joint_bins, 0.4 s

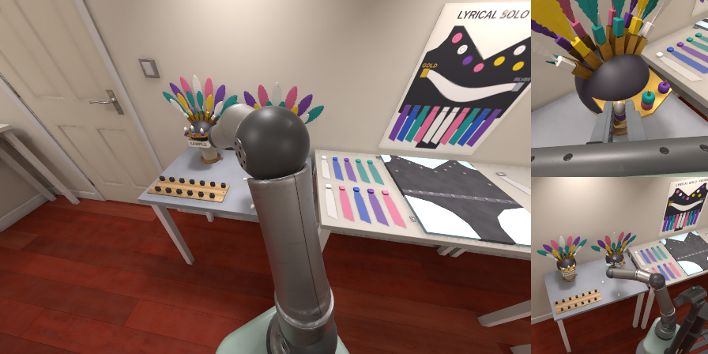R joints -4 18 -3 101 -70 57 107, 603 -170 239, 34 -80 -50, -92 -39 0, 14. Torso joints 330. Base. Head -27 40. Camera 8 111 612, 68 -35 -64, -45 -89 0

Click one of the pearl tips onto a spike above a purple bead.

128 132 127 132 124 124 136 0 128 128 128 128 128 128
